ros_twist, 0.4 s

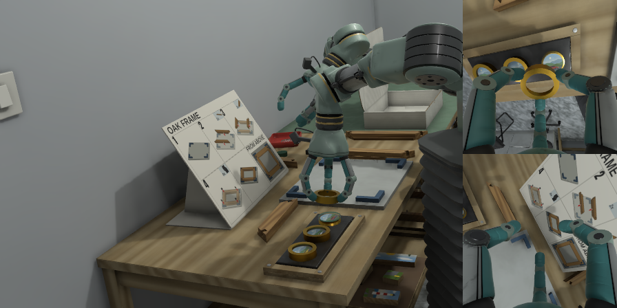R 516 -185 218, 72 10 -68, 12 -99 -1, 66, tips 0 -41 147, 35 20 147, -35 20 147. L 512 66 91, 13 3 -99, -29 -96 -6, 52, tips 0 34 146, 30 -16 146, -29 -16 146. Base. Camera 801 1250 571, -7 -96 -29, -98 11 -14

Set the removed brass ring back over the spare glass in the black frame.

right_twist: {linear: {x: -0.007, y: -0.041, z: -0.027}, angular: {x: -0.10, y: 0.08, z: -0.13}}
right_gripper: {position: 0.065}
right_thumb: {thumb_x: 0.000, thumb_y: 0.000, thumb_z: 0.000}
right_index: {index_x: 0.000, index_y: 0.000, index_z: 0.000}
right_middle: {middle_x: 0.000, middle_y: 0.000, middle_z: 0.000}
left_twist: {linear: {x: -0.008, y: -0.031, z: -0.042}, angular: {x: -0.04, y: 0.21, z: 0.10}}
left_gripper: {position: 0.037}
left_thumb: {thumb_x: 0.000, thumb_y: 0.000, thumb_z: 0.000}
left_index: {index_x: 0.002, index_y: 0.003, index_z: 0.000}
left_middle: {middle_x: -0.002, middle_y: -0.003, middle_z: 0.003}
cmd_vel: {linear: {x: 0.000, y: 0.000}, angular: {z: 0.000}}
